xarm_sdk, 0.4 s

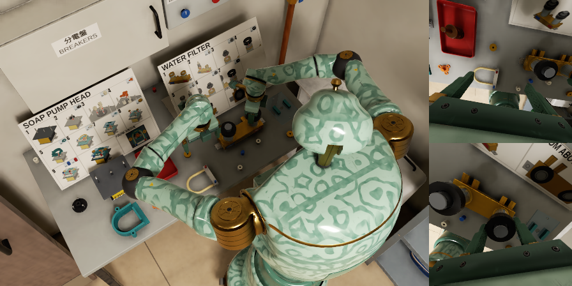R 478 -96 98, 0 0 -100, 72 -69 0, 56. L 436 138 160, 0 0 -100, 0 -100 0, 110. Base. Camera -229 424 1502, 42 -21 -88, -49 -87 -2
right.set_servo_cartesian([477.6, -96.4, 98.1, -179.8, 0.1, 46.4])
right.set_gripper_position(434)
left.set_servo_cartesian([436.3, 137.7, 159.9, -179.8, 0.1, 0.0])
left.set_gripper_position(849)
base.move(0.0, 0.0, 0.0)

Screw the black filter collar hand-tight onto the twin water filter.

right.set_servo_cartesian([477.4, -97.1, 94.5, -179.3, 0.9, 29.7])
right.set_gripper_position(357)
left.set_servo_cartesian([436.3, 137.4, 159.9, -179.7, 0.1, 0.0])
base.move(-0.2, 0.0, 0.0)
